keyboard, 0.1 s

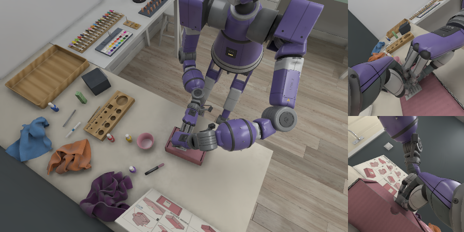R 40 835 339, -36 61 -71, -14 -79 -60, 5, tips 14 37 124, 23 57 125, 6 57 126, -10 40 66. L 19 842 310, -1 100 0, 91 1 -42, 17, tips 16 -31 124, 24 -64 126, 6 -61 125, -10 -40 66. Base. Camera 1700, -2 88 48, 100 2 0

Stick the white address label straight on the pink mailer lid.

L> z5
